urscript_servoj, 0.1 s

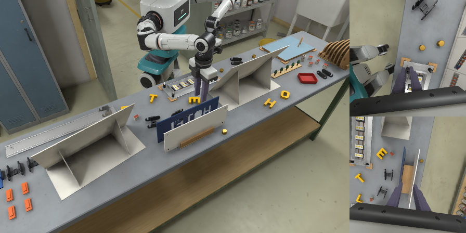R joints 117 57 -104 51 -83 106 -66, 500 -544 246, 0 2 -100, 86 -52 -1, 36. L joints 101 9 -101 105 -82 78 -7, 349 -27 82, 0 0 -100, 98 -21 0, 14. Torso joints 380. Base. Camera 767 -1312 940, -32 62 -71, 89 45 -1
servoj([2.0382, 1.0005, -1.8230, 0.8913, -1.4526, 1.8427, -1.1521]) # right
rq_move(183) # right
servoj([1.7590, 0.1501, -1.7624, 1.8379, -1.4306, 1.3675, -0.1284]) # left
rq_move(226) # left
set_torso([0.380])
set_base([0.000, 0.000, 0.0000])

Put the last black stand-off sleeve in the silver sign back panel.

servoj([1.9656, 0.9816, -1.8310, 0.7615, -1.4754, 1.7755, -1.2484]) # right
servoj([1.7593, 0.1505, -1.7618, 1.8381, -1.4296, 1.3682, -0.1281]) # left
rq_move(255) # left
set_base([0.000, 0.000, -0.0003])
